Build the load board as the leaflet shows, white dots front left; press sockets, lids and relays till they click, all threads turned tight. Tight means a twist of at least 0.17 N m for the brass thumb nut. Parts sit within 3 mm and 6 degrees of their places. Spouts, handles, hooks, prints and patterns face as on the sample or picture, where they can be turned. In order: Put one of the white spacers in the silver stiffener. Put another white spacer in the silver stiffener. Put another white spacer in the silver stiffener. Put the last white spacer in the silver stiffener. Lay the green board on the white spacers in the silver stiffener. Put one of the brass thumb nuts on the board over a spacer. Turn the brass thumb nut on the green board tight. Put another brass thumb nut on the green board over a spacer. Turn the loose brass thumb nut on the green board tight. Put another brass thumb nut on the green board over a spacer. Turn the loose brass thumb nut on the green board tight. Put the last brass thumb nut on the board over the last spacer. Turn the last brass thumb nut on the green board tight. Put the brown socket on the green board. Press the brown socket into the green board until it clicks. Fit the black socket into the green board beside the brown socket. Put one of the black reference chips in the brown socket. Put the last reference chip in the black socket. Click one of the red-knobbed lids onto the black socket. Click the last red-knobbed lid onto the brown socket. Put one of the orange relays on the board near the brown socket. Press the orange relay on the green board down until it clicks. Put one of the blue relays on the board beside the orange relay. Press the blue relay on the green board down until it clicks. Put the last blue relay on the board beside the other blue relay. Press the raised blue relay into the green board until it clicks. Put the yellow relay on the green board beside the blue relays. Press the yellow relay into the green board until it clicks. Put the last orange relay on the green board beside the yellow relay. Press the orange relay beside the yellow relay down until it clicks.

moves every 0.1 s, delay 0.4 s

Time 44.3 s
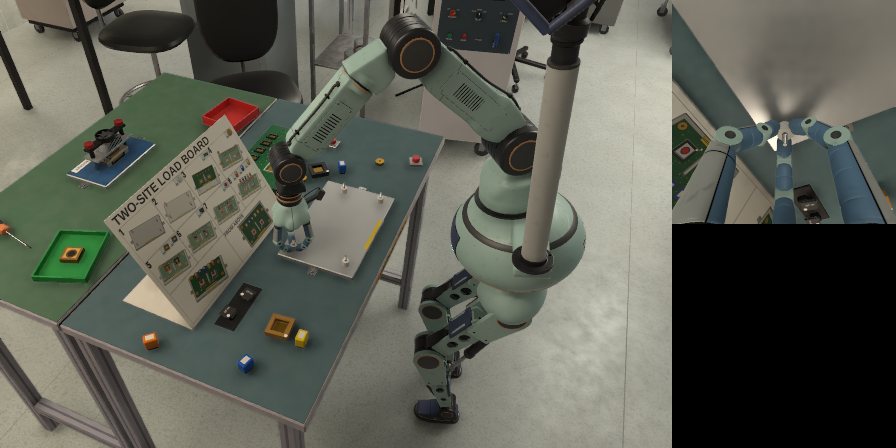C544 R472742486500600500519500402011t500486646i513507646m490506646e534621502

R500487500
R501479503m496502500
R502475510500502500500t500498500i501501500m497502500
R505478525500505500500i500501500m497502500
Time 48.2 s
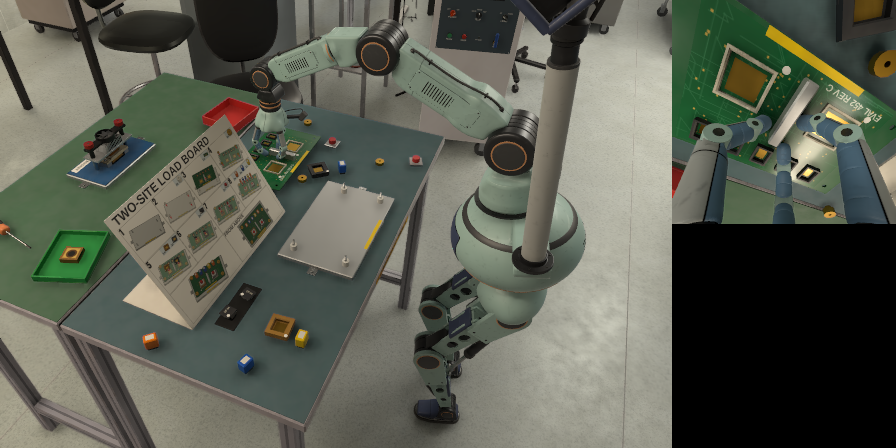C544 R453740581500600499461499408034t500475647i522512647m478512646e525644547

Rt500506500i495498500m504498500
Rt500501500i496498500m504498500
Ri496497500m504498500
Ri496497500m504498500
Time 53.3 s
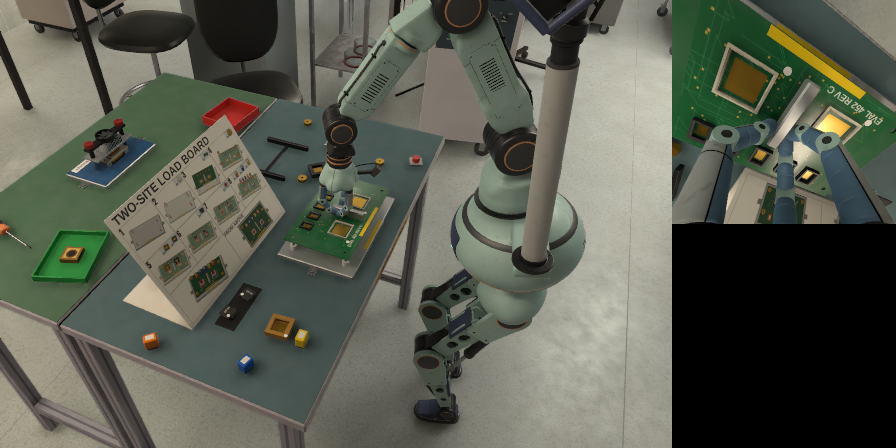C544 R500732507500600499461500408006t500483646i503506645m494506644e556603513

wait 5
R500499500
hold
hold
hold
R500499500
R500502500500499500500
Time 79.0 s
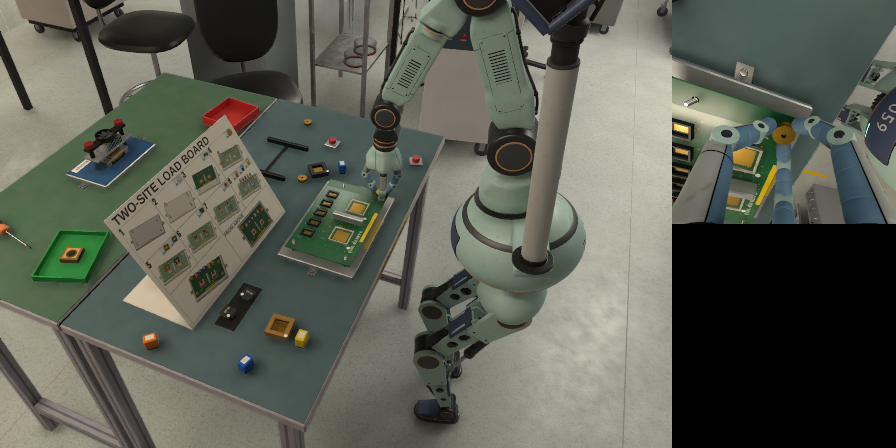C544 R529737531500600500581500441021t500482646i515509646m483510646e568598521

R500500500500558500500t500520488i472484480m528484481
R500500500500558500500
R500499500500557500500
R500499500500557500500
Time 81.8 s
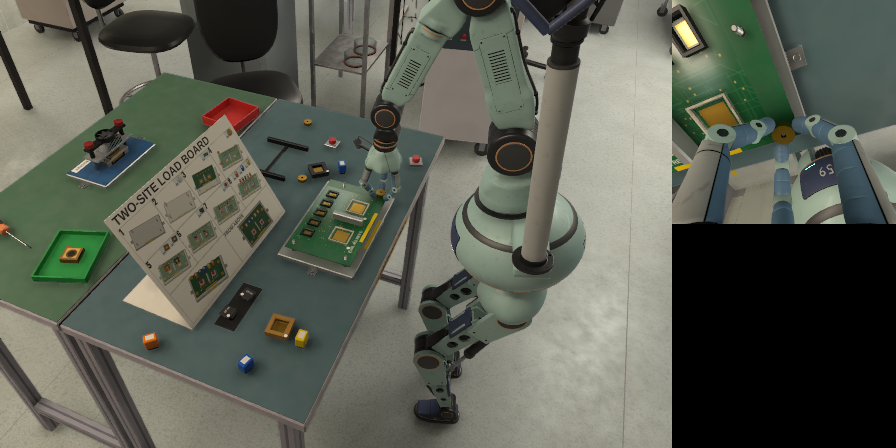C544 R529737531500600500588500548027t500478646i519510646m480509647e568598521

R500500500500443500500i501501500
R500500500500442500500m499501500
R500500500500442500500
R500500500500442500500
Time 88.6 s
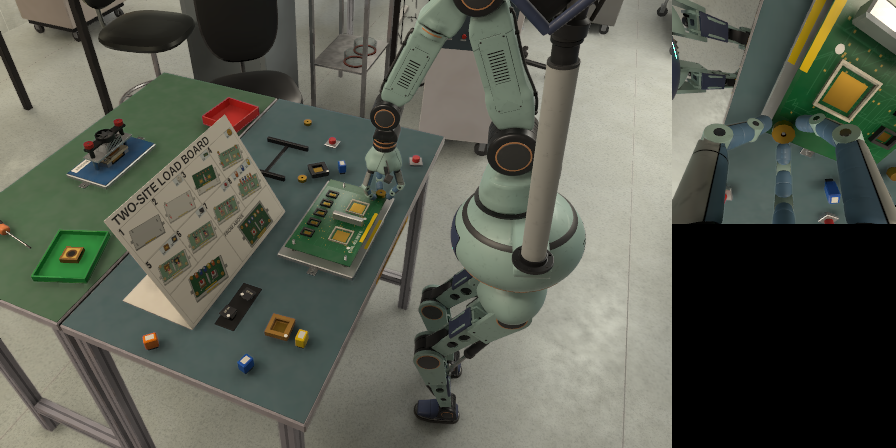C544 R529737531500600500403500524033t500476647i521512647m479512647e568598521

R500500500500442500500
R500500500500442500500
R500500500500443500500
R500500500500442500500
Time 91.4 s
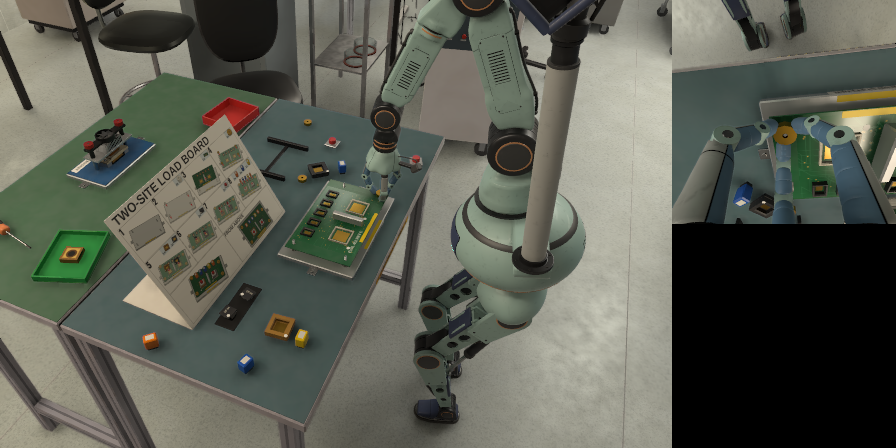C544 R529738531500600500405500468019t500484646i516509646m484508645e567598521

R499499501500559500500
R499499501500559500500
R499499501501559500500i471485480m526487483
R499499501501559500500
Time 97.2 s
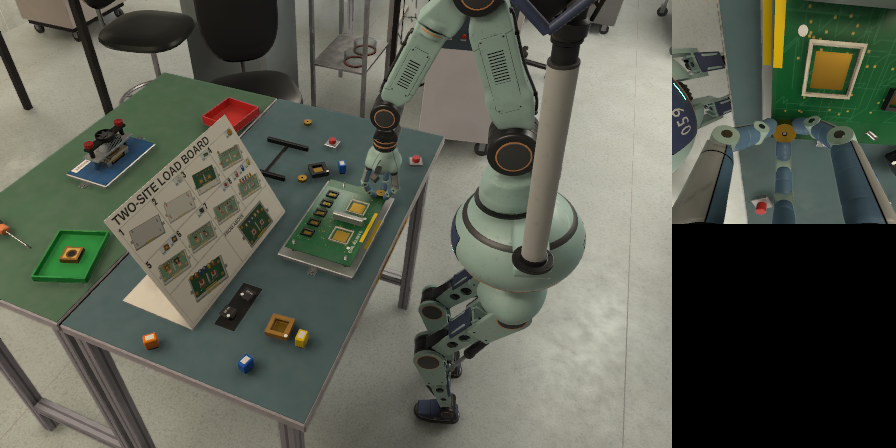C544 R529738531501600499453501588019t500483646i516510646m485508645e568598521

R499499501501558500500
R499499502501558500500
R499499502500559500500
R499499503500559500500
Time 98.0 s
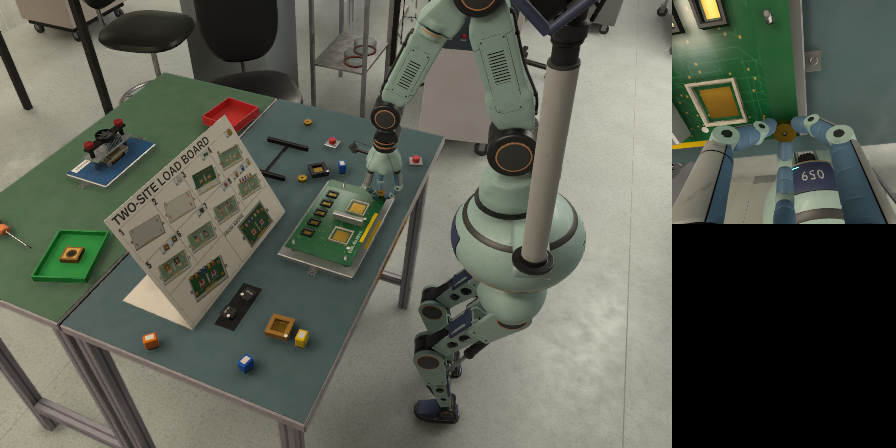C544 R529738530500600499596500528019t500482646i517507646m487510645e568598521

Ri469496481m521475481
hold
Ri468497481m520474482
hold
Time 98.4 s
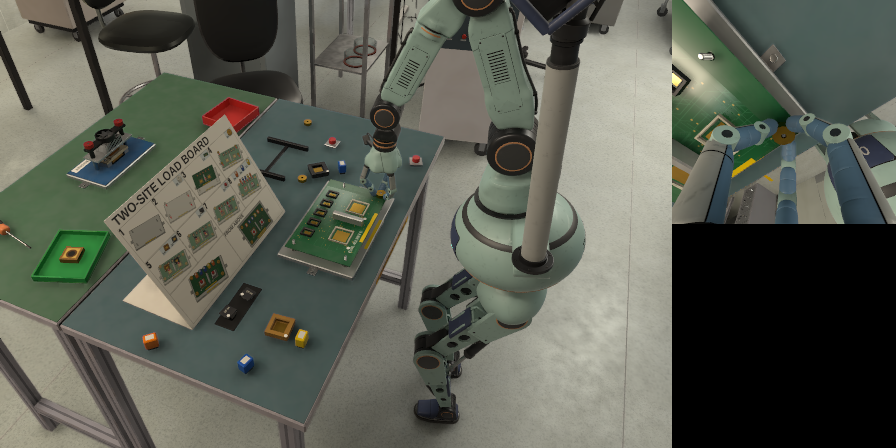C544 R529738531500600500600500494018t500483646i516503645m488514646e568598521

Ri467498481m519473482
hold
Ri467499481m519472481
Rt500520489i470497482m520476482
Rt500510496i487497494m510490494
Rt500499500i501500500m500501500
Rt500497500i502501500m498501500
Rt500496500i503503500m496501500
Rt500491500i508509500m490502500
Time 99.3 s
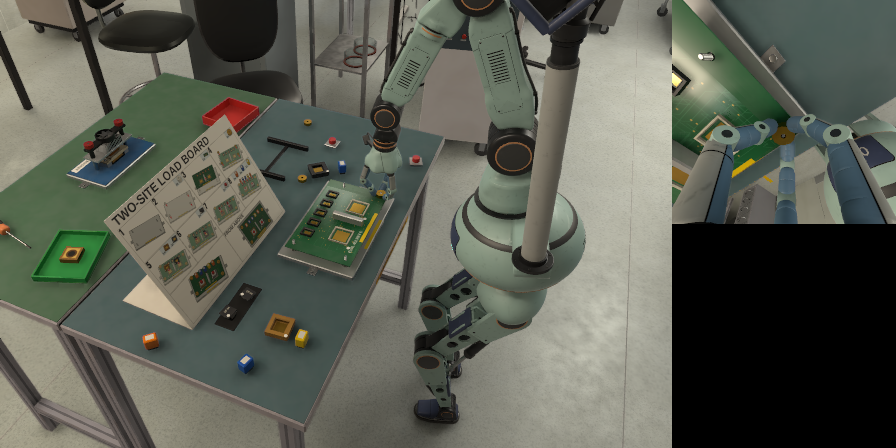C544 R529738531500600500600500494019t500483646i515503646m487514646e568598521

Rt500490500i509510500m490501500
Rt500494500i506508500m493500500
Ri502504500m497499500
hold
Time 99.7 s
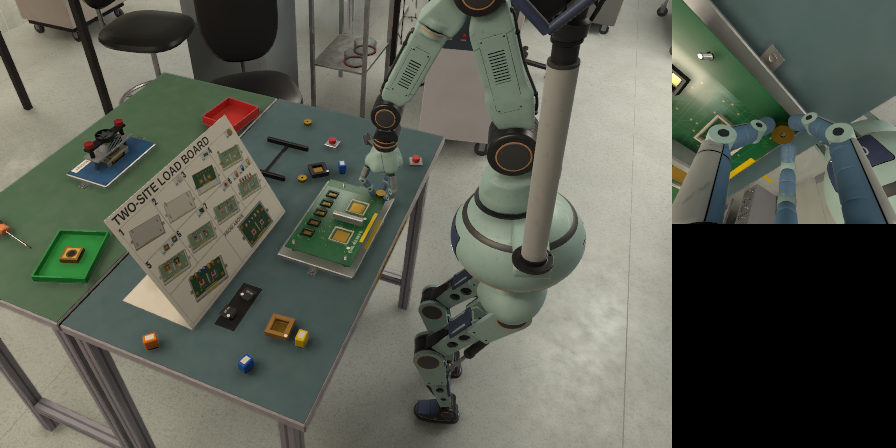C544 R529737531500600500600500494028t500478646i520506646m483515646e568598521

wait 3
R500499500
hold
hold
R500500500500496500500m499499500
R500500500500490500500
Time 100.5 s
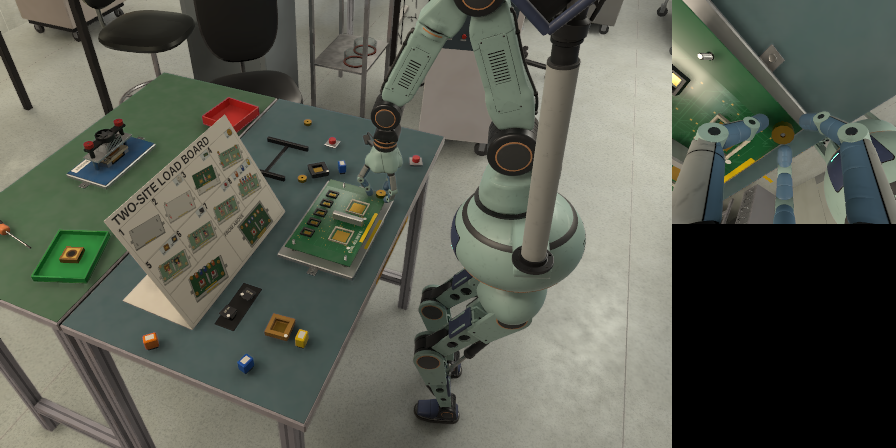C544 R529737531500600500600500494041t500471647i525514646m476515646e568598521

R500500500500482500500
R500500500500474500500
R499501500500465500500
R499501500500459500500
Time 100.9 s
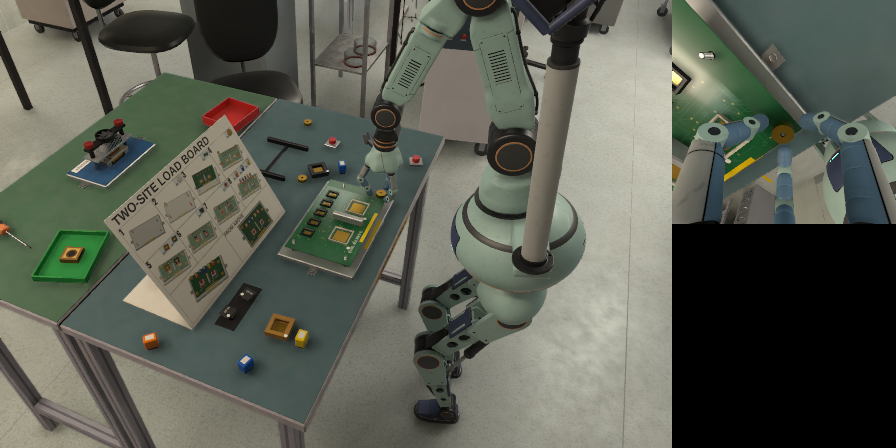C544 R529737531500600500600500498041t500471647i525514646m476514646e568598521

R500500500500457499500
R500500500500457500500
R500500499499456500500
R500500499499456500500
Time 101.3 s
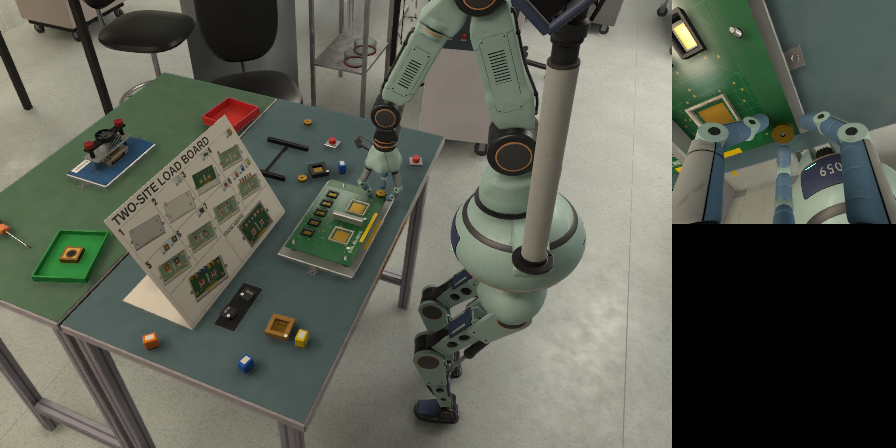C544 R529737531500600500591500542041t500471647i525514646m475514646e568598521

R500500500500456500500
R500500500500456500500
R500500500500457500500
R500501500500457500500
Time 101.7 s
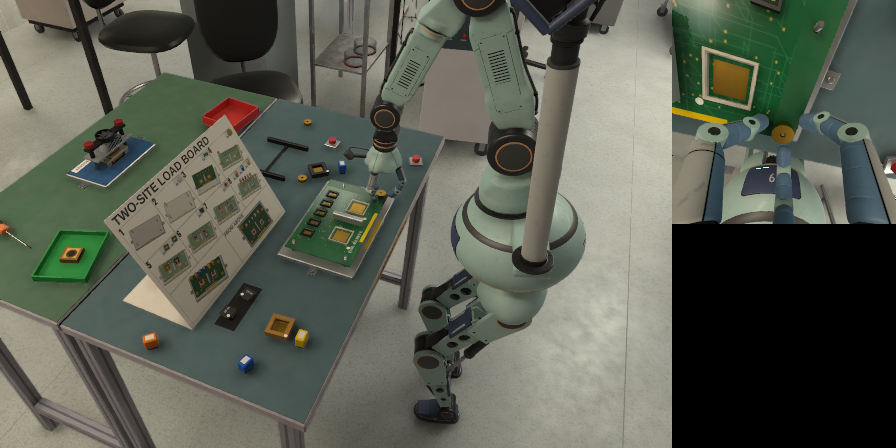C544 R529737531500600499546500589041t500471647i525514646m475514646e568598521

R500501500500456500500
R500500500500457500500
R500500500500463500500
R500500500499470500500
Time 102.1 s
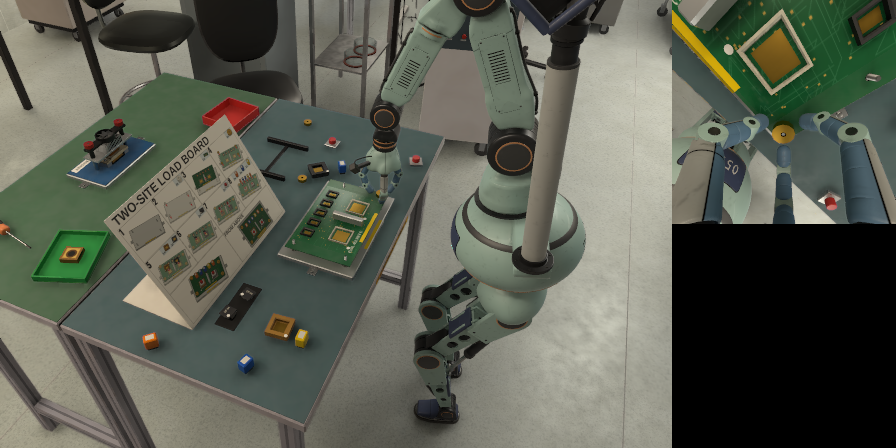C544 R529737531500600500481500598041t500471647i525514646m475514646e568598521

R500500500499479500500
R500500500500487500500t500505500i497499500m504498500
R500500499500494500500
Rt500505500
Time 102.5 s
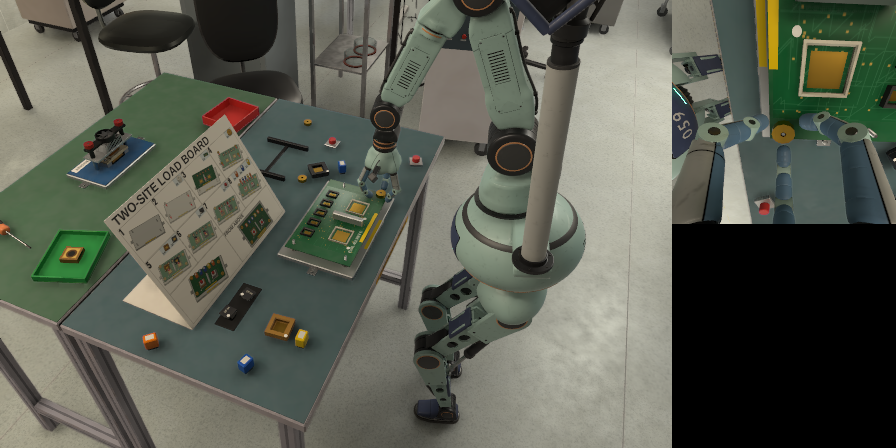C544 R529738531500600500429500570041t500471647i525514646m475514646e568598521

Rt500505500i497498500m504498500
Rt500505500i497498500m504498500
Rt500505500
Rt500505500i497498500m504498500
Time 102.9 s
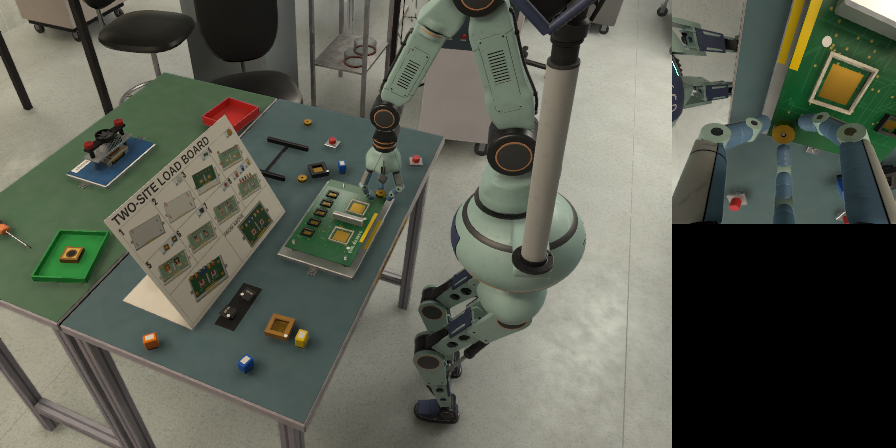C544 R529738531500600499417500557035t500476647i523513646m478512646e568598521

Rt500499500i497498501m504498501
Rm504498500
Ri496498501m499500500
Ri495498500
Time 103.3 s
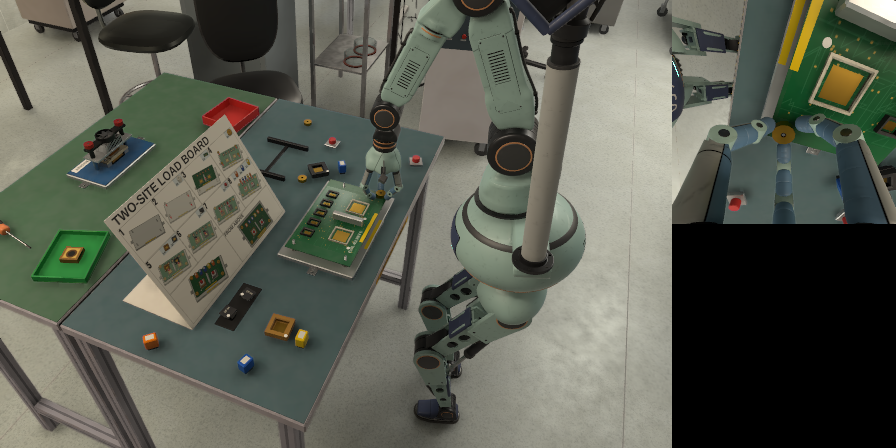C544 R529738531500600499418501557026t500480647i520511646m482510646e568598521

Rt500501500i497499500
Rt500510496i488493493m514492494
Rt500517492i480489487m523487488
Rt500514493i482490489m520489489
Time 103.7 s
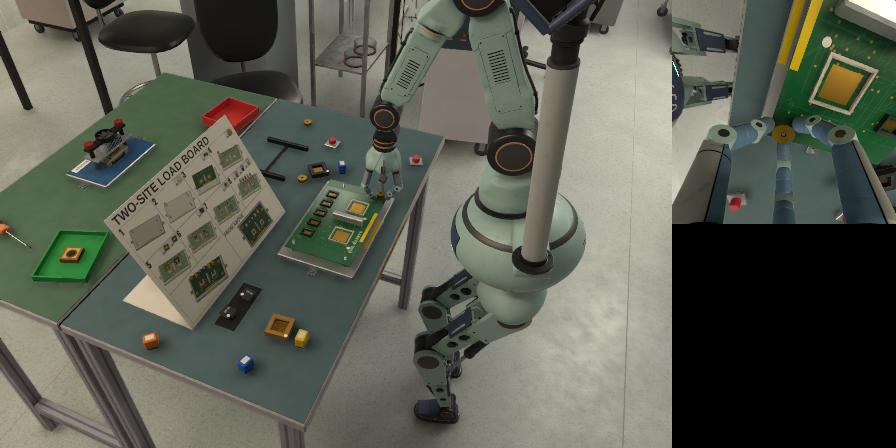C544 R529737531500600499418500557024t500479647i516509648m482510647e568598521

Rt500516492i479489487m522488487
Rt500518490i476488484m525486484
R500500501t500518491
Ri477488485
R500499500500501500500t500520489i474487482m527484481
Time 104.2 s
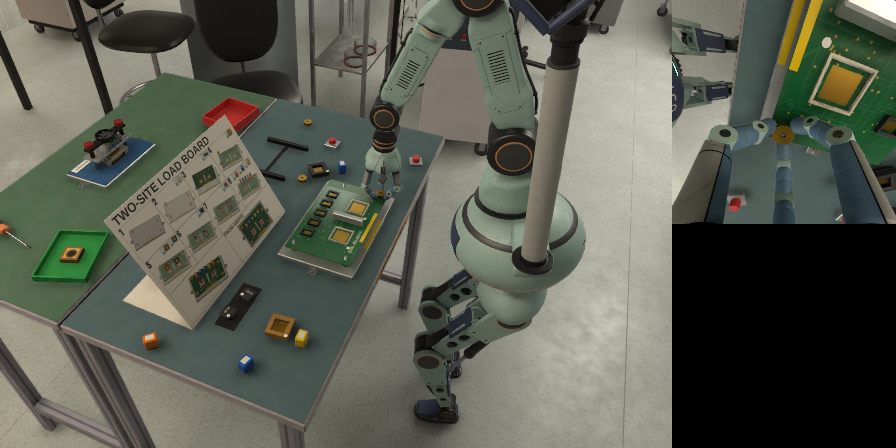C544 R529738531500600499418501557019t500482646i515508646m485509646e567598521

R500500501500508500500t500523487i471485479m530483478
R500500501500516500500t500522488i472486480m529483479
R500499500500520500500t500519490i474489484m525484483
R500499500500521500500t500518491i474492485m522484485
R500500500500521500500t500520489i471492482m524481482
R500500500500521500500t500522488i467491479m526478479
R500499500500521500500t500525485i465490475m527475475
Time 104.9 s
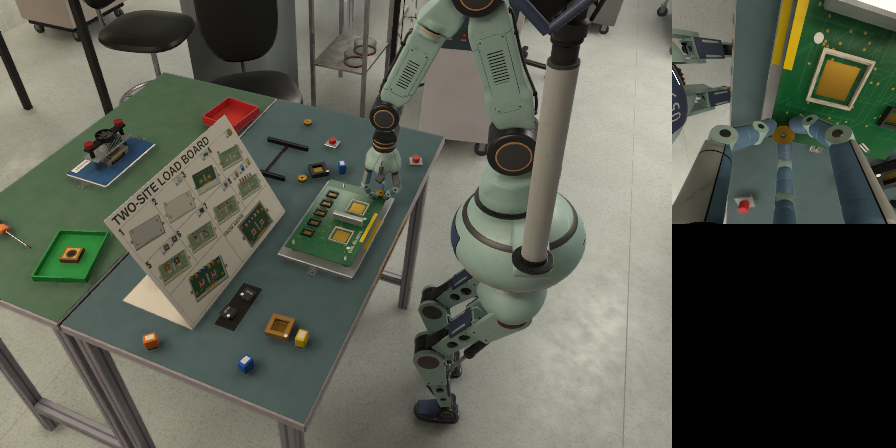C544 R529738531500600499428501569019t500482646i516505646m486510646e567598521

R500499500500519500500i464490475m526473475
R499500500500515500500m524472476
R499499500501510500500t501525485m522471476
R500500500500498500500
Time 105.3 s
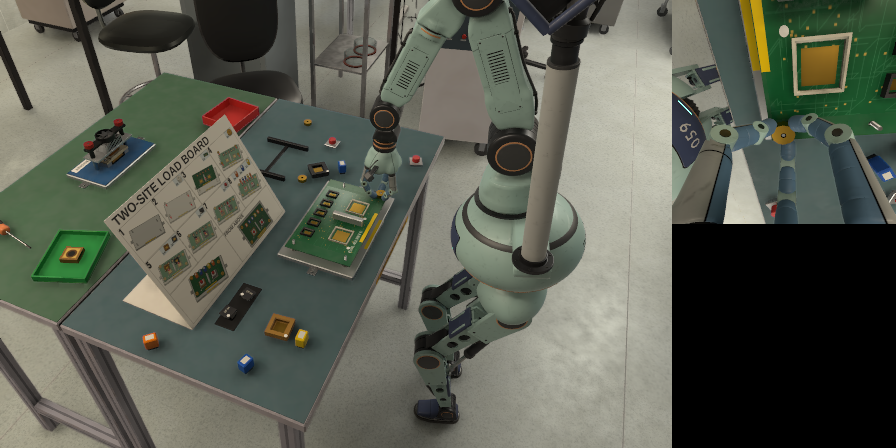C544 R529738531500600499453501588019t500482646i517505646m489513646e567598521

Rt501525485i464490475m521470476
R500500500500498500500
Rt501525485i465489476m521469476
R500500499
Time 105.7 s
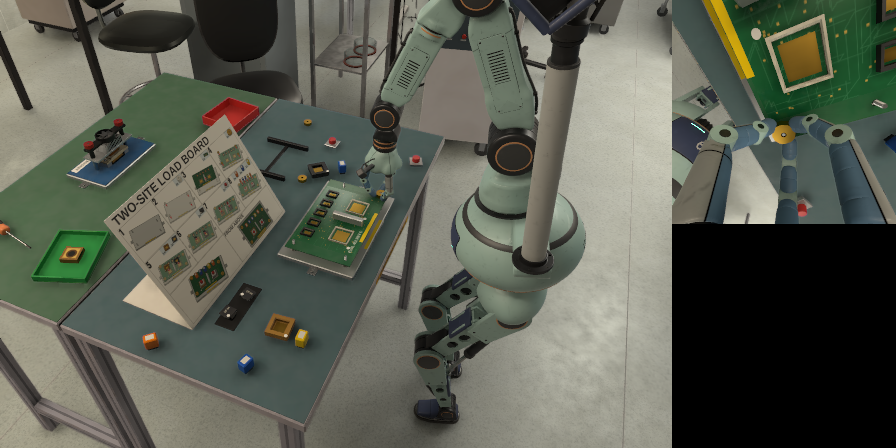C544 R529738531500600500469500595019t500482646i516506646m490514645e567598521

Rt501519490i476489485m520479483
R500499499t500506498i492497497m505493497
Rt500499500i501500500m499501500
R500499499t500497500i502502500m497501500
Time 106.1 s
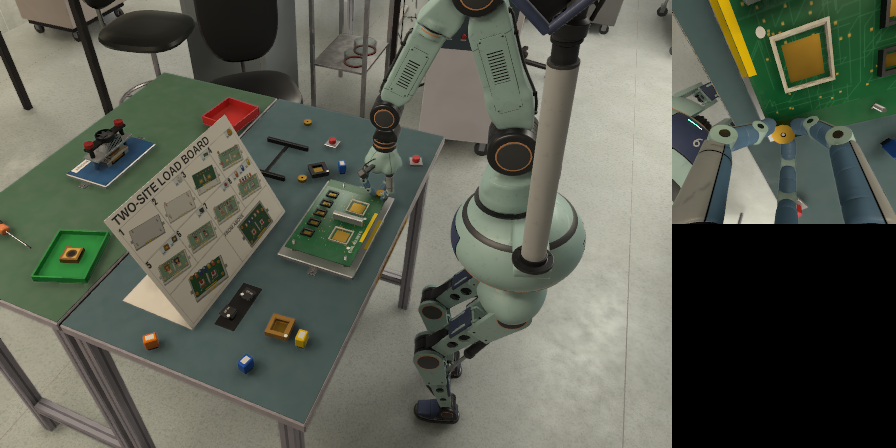C544 R529738531500600499464501593018t500481646i515508646m490513645e567598521

R500498500t500495500i505503500m494502500
R500493501t500493500i506504500m491500500
R497487505500499500500t500496500i505503500m491499500
R491483517500497500500t500499500m494498500
R483484531500495500500t500499500m496499500
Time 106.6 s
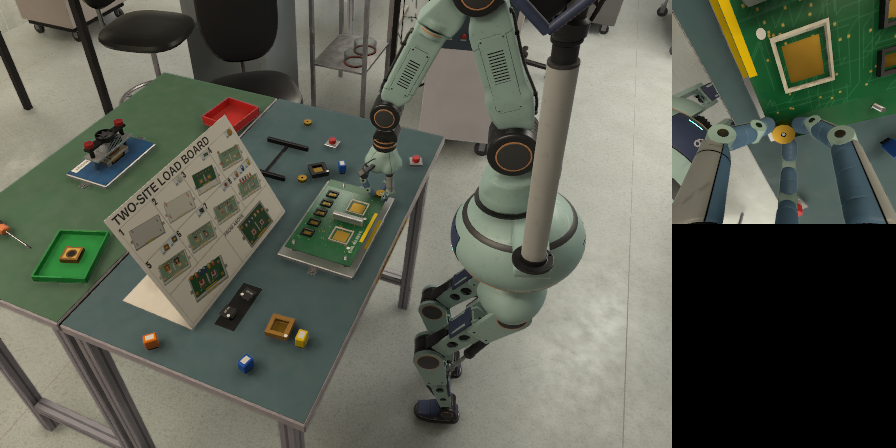C544 R529737531500600499465501594026t500478646i518510646m487515646e568598521

R477490544500492500500
R473496551500491500500
R471499554501490500500
R471500555501490500500
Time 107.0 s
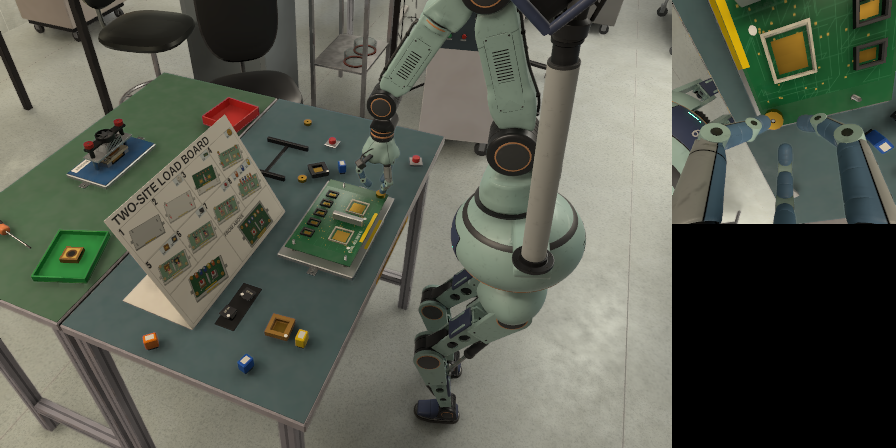C544 R525731538500600499461501592035t500474646i522513646m478514646e571597522

R471500555501490500500
R471500554501490500500
R471500554501490500500
R472500554501490501500
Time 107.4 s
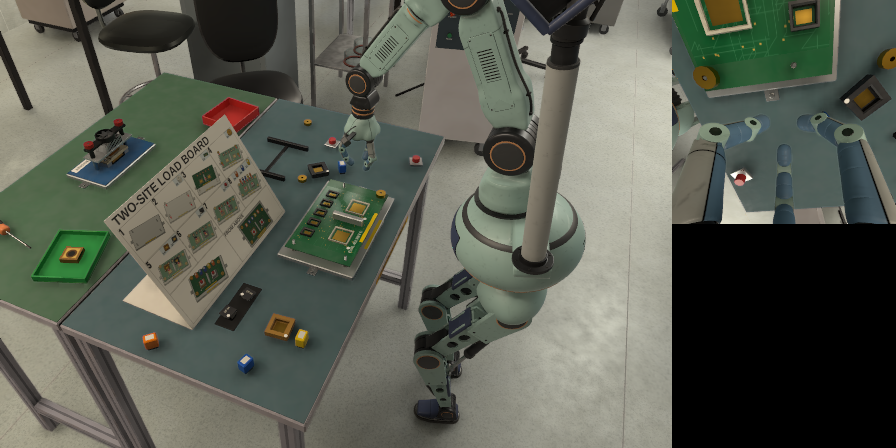C544 R513729561500600498448501585037t500473646i523513646m477514646e562602532

R471501554501490501500
R471501553501491500500
R471501555501491500500
R471501554501490501500
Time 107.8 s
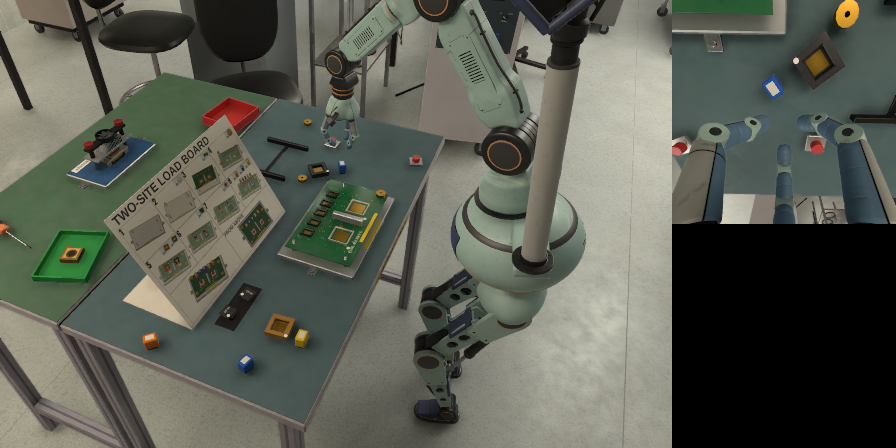C544 R500729586500600499435501576037t500473646i523513646m477514646e552612544

R471501554501490501500
R472504552501491501500
R476511544501492501500
R481517535501494501500
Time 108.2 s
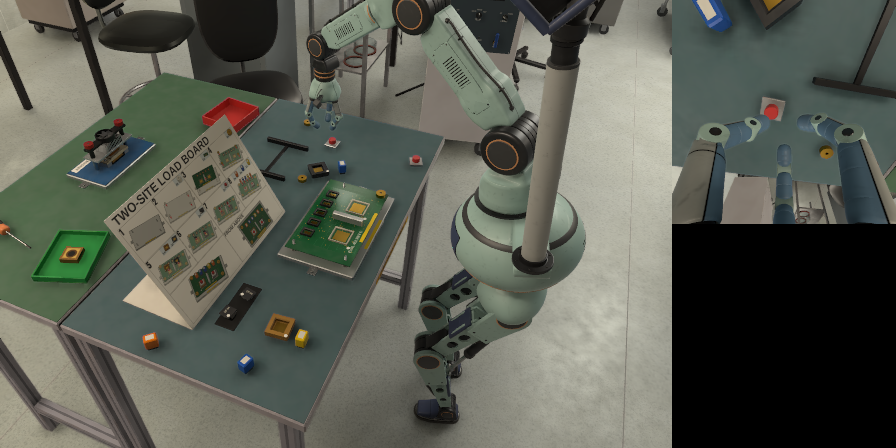C544 R488729610500600499425501566037t500473646i523513646m477514646e544627558

R489517520501497501500
R495514508
R498507501501499500500
hold
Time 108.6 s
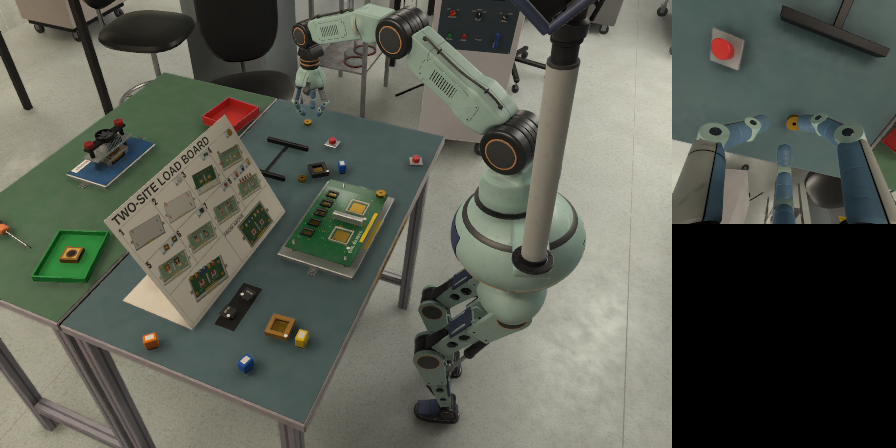C544 R478733629500600499417501556037t500473646i523513646m477514646e537649571

hold
R500500500
hold
hold
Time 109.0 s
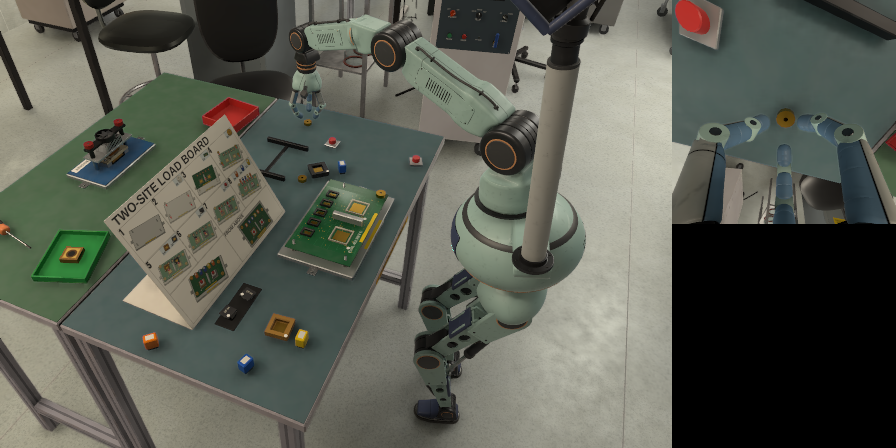C544 R476737631500600500416500554037t500473646i523513646m477514646e536654572

hold
R500504499
R499509499
R499513499
R499515499t500504500i496498500m503498500
R499514499
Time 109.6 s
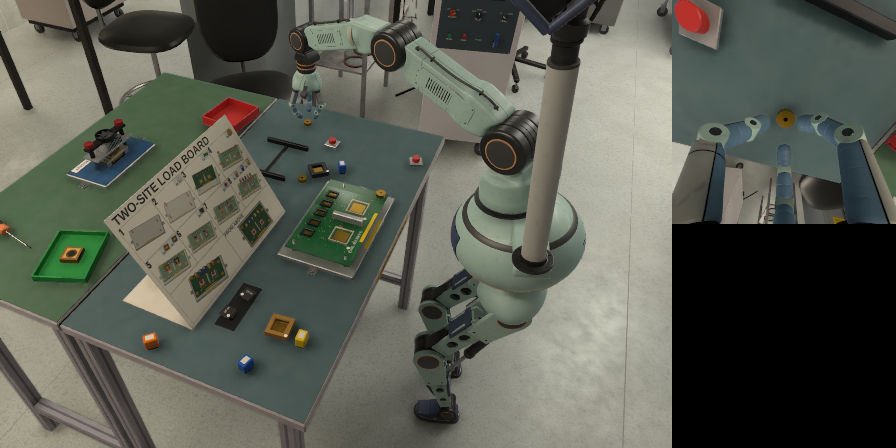C544 R476738631500600500416500555037t500473646i523513646m477514646e536654572

R499510500t500504500i496498500
R500505500t500504500i496498500m503498500
Rt500504500i496498500m503498500
Rt500504500i496497500
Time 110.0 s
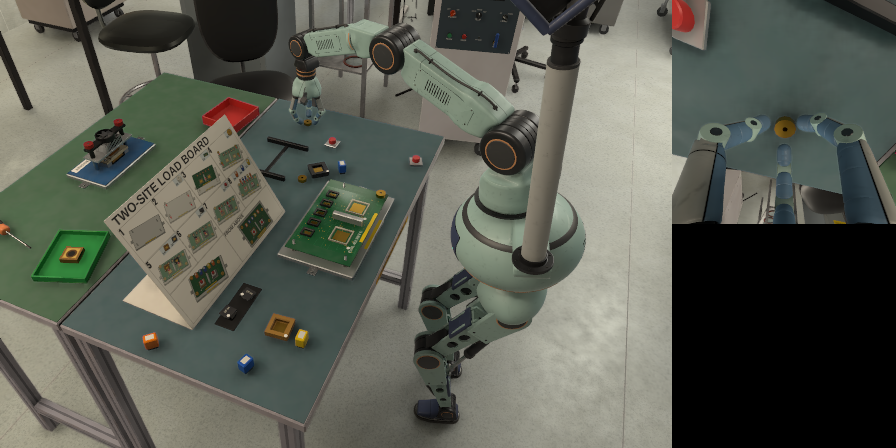C544 R476744631500600500416500555032t500476646i520512647m479513646e535657573

Rt500504500i496497500m503498500
Rt500499501i500499500m503498501
R500501500t500504498i494496497m505497498
R500501500t500513494i483490490m515491491
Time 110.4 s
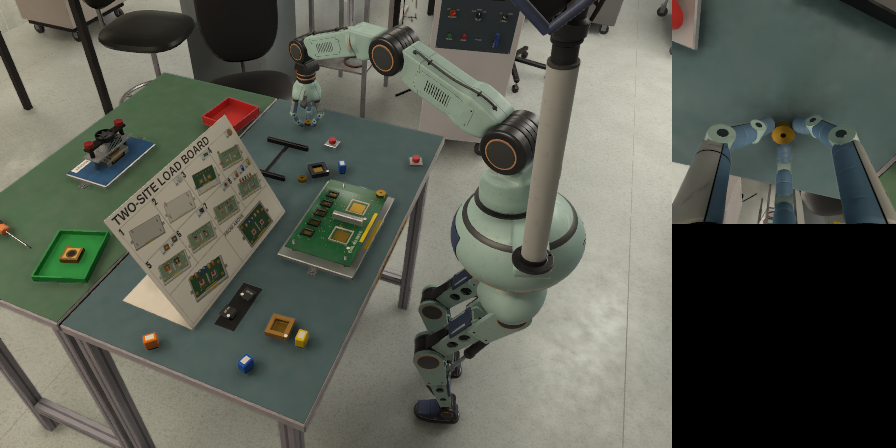C544 R476745631500600500416500555024t500480646i516509647m482511646e535657573

Rt500521489i474486483m523486484
Rt500516492i479489488m518489489
Ri481489488
R500499500
R500494500
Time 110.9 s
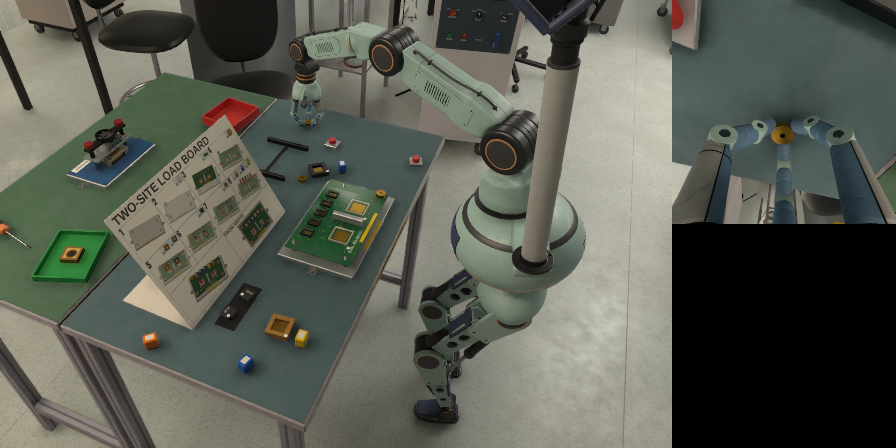C544 R476745631500600500416500555020t500481646i515508646m484509646e535657573

R500487499500499500500
R501477496500496500500
R503468491500491500500
R506468482500482500500t500518491i478488486m520488487
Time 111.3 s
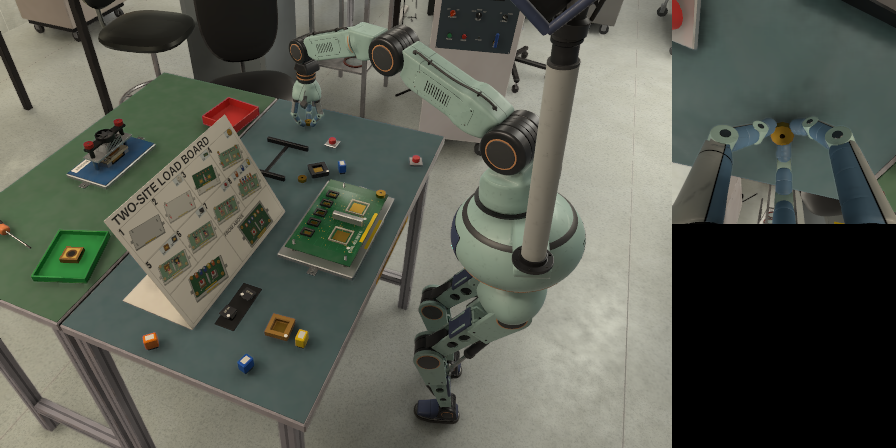C544 R476745631500600500416500555020t500482646i514508646m484509646e535657573

R509473472500473500500t500520489i476486483m523486485
R511482465499466500500t500522488i474485481m525485483
R513490460499461500500
R514496458500458500500
